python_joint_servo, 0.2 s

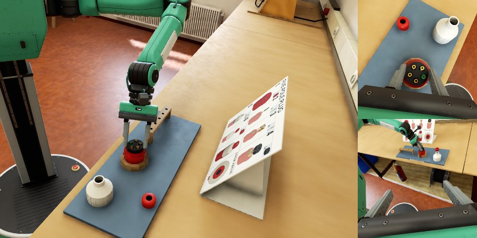R joints 18 71 16 140 -60 70 -12, 371 -232 366, 27 80 -54, 94 -34 -4, 110. L joints 100 63 -118 111 -104 43 22, 609 298 95, 42 -27 -87, -53 -85 0, 49. Torso joints 770. Camera 1153 49 652, -65 47 -60, 50 86 13
right.servo_j([0.307, 1.240, 0.285, 2.440, -1.046, 1.222, -0.205])
right.gripper.move(0.110)
left.servo_j([1.751, 1.099, -2.051, 1.941, -1.808, 0.743, 0.386])
left.gripper.move(0.049)
torso.move(0.770)

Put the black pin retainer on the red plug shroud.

right.servo_j([0.306, 1.240, 0.286, 2.441, -1.046, 1.223, -0.205])
left.servo_j([1.743, 1.098, -2.051, 1.941, -1.823, 0.731, 0.395])
left.gripper.move(0.059)
